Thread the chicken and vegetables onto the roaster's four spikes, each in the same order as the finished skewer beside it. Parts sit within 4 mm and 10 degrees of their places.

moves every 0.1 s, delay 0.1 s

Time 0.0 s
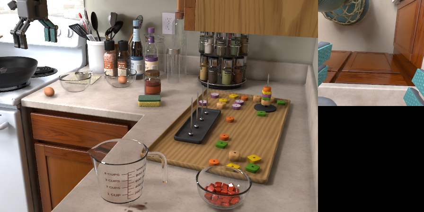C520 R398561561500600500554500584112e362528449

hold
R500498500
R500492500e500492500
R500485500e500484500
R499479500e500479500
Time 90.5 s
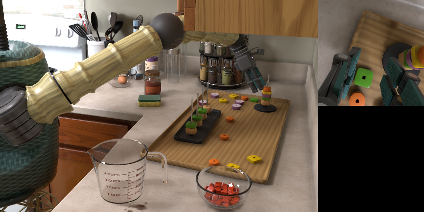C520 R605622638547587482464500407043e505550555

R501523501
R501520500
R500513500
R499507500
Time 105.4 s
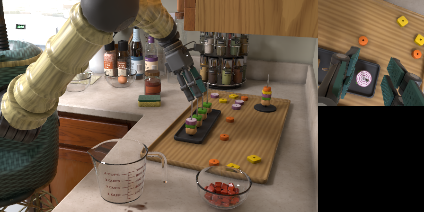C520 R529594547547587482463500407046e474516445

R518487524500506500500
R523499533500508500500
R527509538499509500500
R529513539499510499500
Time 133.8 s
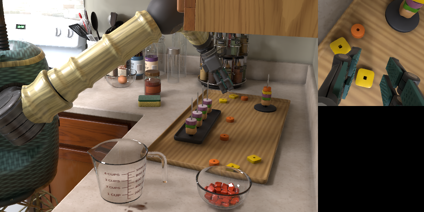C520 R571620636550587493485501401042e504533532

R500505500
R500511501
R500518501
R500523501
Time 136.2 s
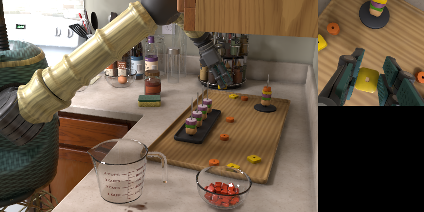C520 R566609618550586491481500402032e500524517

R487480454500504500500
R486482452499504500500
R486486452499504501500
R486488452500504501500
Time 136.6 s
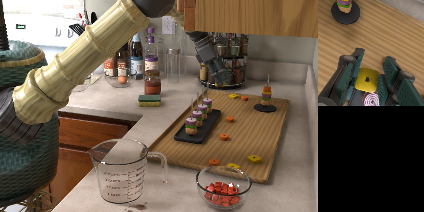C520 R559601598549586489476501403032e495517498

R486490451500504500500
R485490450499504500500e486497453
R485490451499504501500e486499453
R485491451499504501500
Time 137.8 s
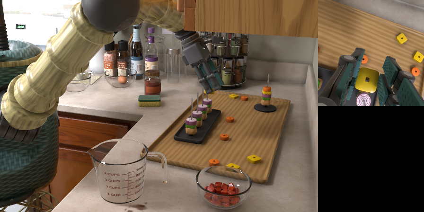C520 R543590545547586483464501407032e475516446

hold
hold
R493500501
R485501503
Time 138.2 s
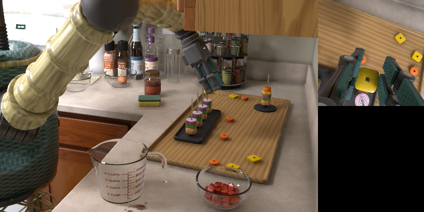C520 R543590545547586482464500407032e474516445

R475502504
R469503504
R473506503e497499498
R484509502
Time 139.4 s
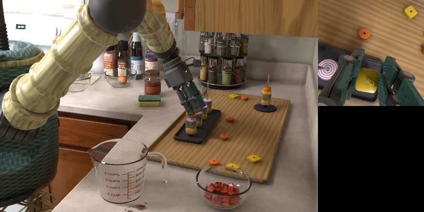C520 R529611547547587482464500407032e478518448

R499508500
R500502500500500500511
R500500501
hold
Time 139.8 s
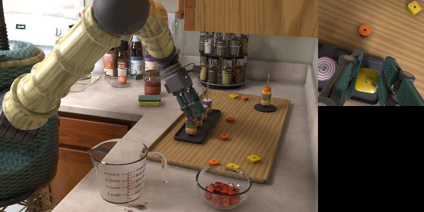C520 R529615547547587482464500407037e479519449

hold
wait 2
R500493500
R500485500
R502473497500501500500
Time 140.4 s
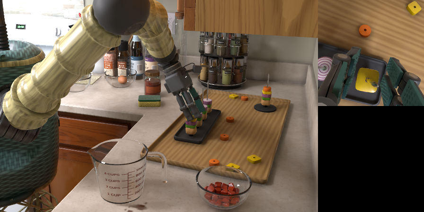C520 R529614547547587482464500407043e479518448

R507465493500503500500e488496489
R516463485500507500500e489498488
R525468476500511500500e491500489
R532480470500514500500e495503491
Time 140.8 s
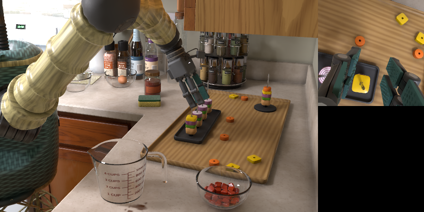C520 R532600544546587480459501409043e474517444

R535492467500516500500e500505494
R536507466499516500500e506508496
R535518467499516499500
R533527469499515499500
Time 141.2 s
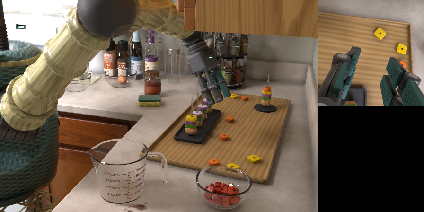C520 R547596529539587471440500420043e474519440

R531531470499514499500
R530532471499513499500
R530532472500513499500
R528530474500512500500
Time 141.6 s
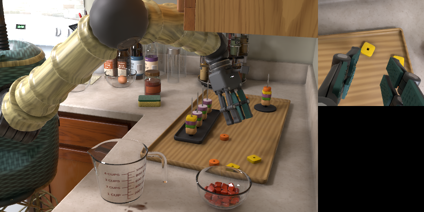C520 R561608516532587462424500435043e479525441

R525527477500511500500
R518519483500508499500
R510512490499505499500
R503505496
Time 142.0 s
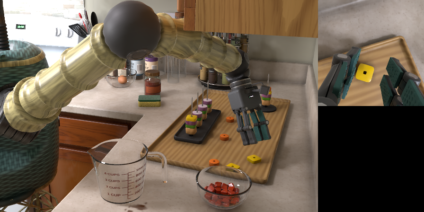C520 R571619506526587458415500448043e485530442

R501501500
hold
hold
R499504501
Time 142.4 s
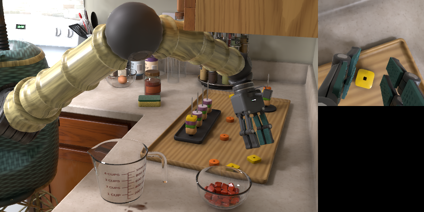C520 R573621504525587457414500449043e486530442

R499510501
R500518501
R500522500e507511499
R500520500e506510499
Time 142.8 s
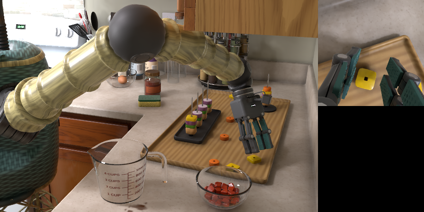C520 R573626505525586457414500449043e487532443

R499513500
R499505501
R499502501
hold
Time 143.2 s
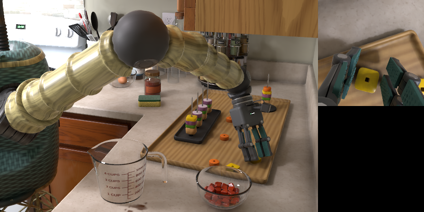C520 R572631505525586457414500449043e489535443

R500500500501500500487
hold
R499499501500500500500
hold
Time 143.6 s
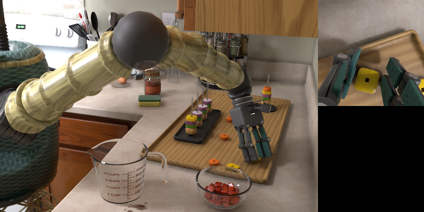C520 R573632504525587457414500449043e489535442

hold
hold
hold
hold
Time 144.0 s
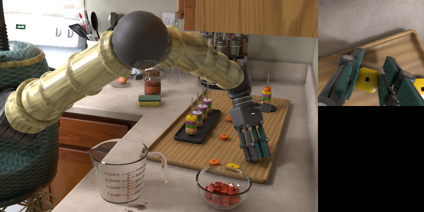C520 R572631505525587457414500449033e489535443

R500499501
R500494500
R499487501
R498477502
R497469506500498500500
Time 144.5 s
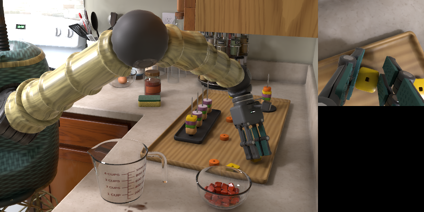C520 R572628505525587457414500449032e487533442

R493469517500494500500
R488474528500491500500
R485477537499488500500
R483477542499486500500
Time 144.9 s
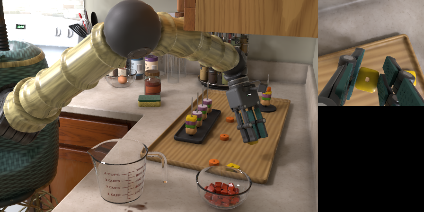C520 R570617511529587460418500443032e485528443

R481476544500485500500
R481476544501485500500
R482476544500485500500e498489513
R482477544500485500500
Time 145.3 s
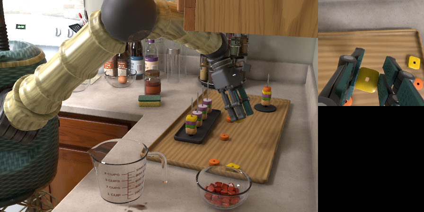C520 R562607530537587466432500426032e483522450

R482477544500485500500
R481477543500486500500
R482478541501486501500
R485481536501487501500
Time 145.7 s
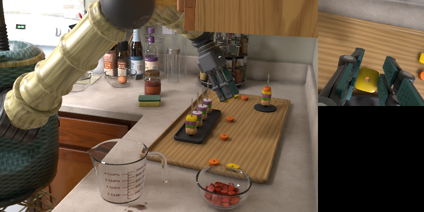C520 R554597549544586475450500413032e482516457

R490487525500491500500
R494492516500495500500
R497496508
hold
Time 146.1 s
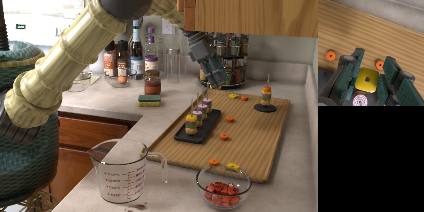C520 R549590561547586481463500407032e481513462

hold
hold
hold
R493500501
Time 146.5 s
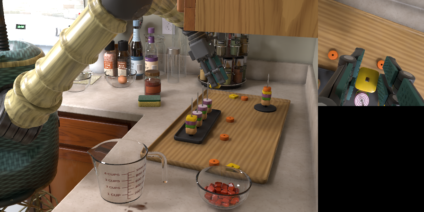C520 R549590561547587482463500407032e481513462

R485501502
R474501504
R468502505
R474506504
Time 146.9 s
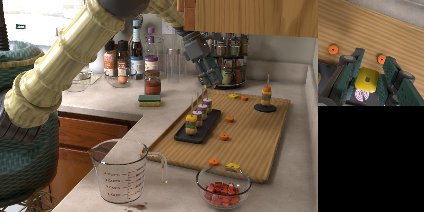C520 R543591562547587482463500407032e479511462

R484509502
R493513501
R498515501e508506500
R500521501e510508501
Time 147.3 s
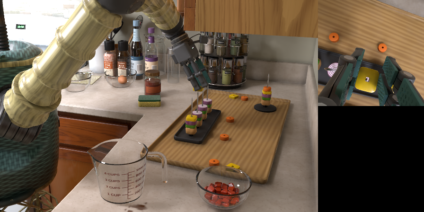C520 R535595563547586482463500407032e478510463

R500528500
R500533500
R500533501
R500527500
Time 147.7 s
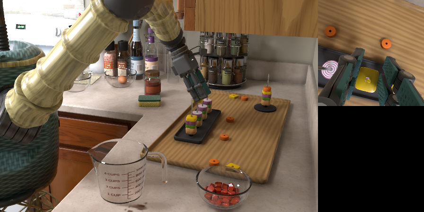C520 R535606563547587482463500407032e483513464

R500517500
R499508500
R499503500500499500511
hold
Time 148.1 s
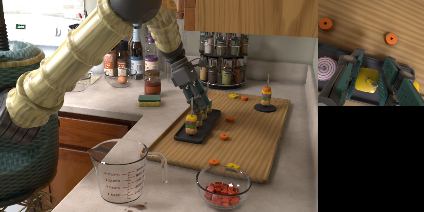C520 R535614563547587482463500407032e486516466

hold
hold
hold
hold
R500493501
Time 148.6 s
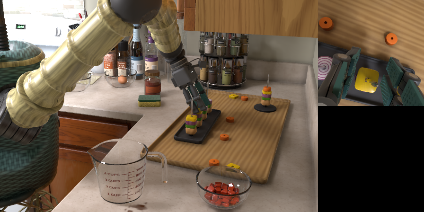C520 R535615563547587482464500407043e486516466

R500486501
R499474500
R499463500
R500456499
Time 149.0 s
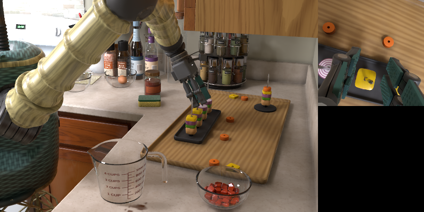C520 R535606563547587482464500407043e483514465

R501458496500498500500e487494485
R504469489500494500500e491502476
R506483481500491500500e493510468
R508499473500487500500
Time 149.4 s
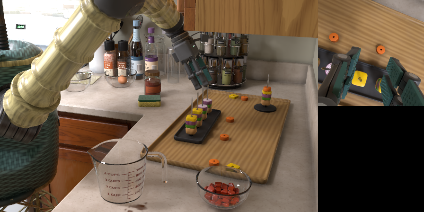C520 R536591560548587485470500405043e478512458

R510510468500484500500
R511516466500482500500
R510518466500482500500
R509518466500482500500
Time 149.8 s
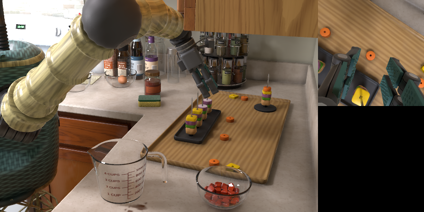C520 R540595546550587497494500400043e475523438

R509517466500482500500
R509517466500482500500
R510517466500483500500
R510518466500483500500
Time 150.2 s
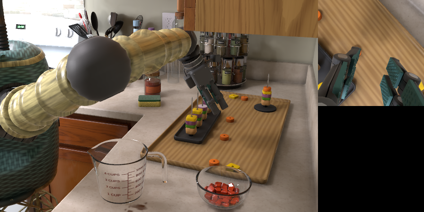C520 R545603531549587511521501402043e471542416

R509517467500482500500e488561462
R509517467500482500500e489566466
R510518466499482500500e485560469
R509518466499482500500
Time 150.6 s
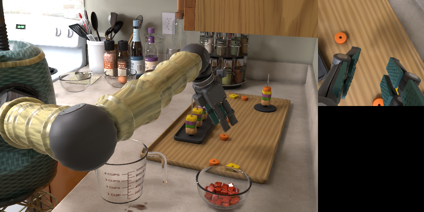C520 R549610516544587524546501411043e465568399

R508517467500483499500
R509516467500483499500
R508515469500484500500
R506511478499488500500
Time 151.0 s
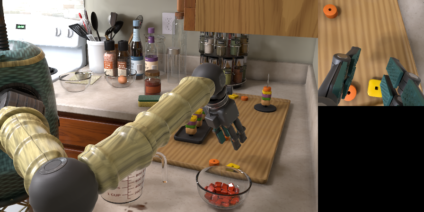C520 R553618501537586535568500426043e457589390

R503507487499492500500
R501502495
hold
hold
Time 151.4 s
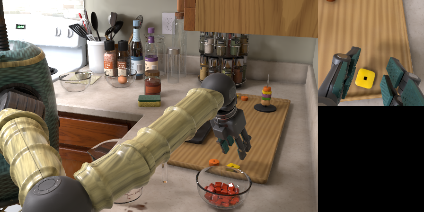C520 R554621495533586538575500434043e454596388

hold
R500505500500501500500
R501511499500502500500
R501519499500502500500
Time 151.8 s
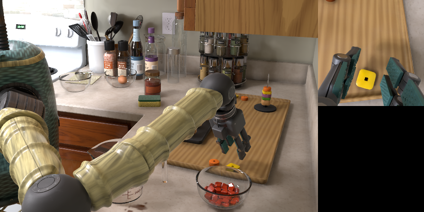C520 R554622495534586537574500433043e454597388

R500522501
R498519502
R499512501
R499505501
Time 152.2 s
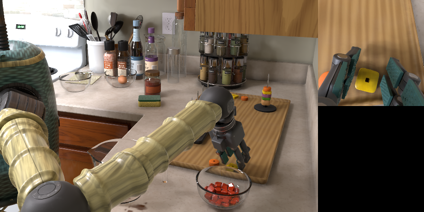C520 R554630495534587537573500432043e454599387

R500502500
hold
R500500501500501500487
hold
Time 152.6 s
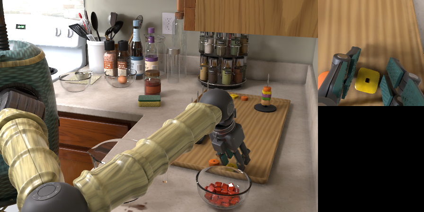C520 R554632495534586537573500432043e453600387

R499499500500500500500
R499499500
hold
R500493501
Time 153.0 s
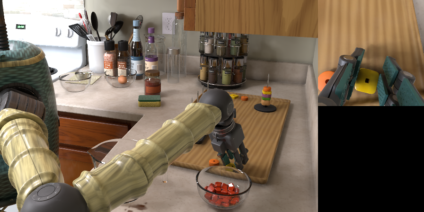C520 R554632495534586537573500431032e453600387

R500486501
R499476504500501500500
R499469508500503500500
R500472520499508500500
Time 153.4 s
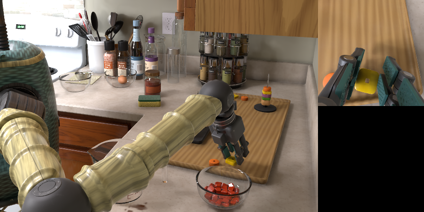C520 R554624496535586537572500431032e454598388

R501478534500513500500
R501481543500517500500
R500482547500519500500
R500482547500519499500
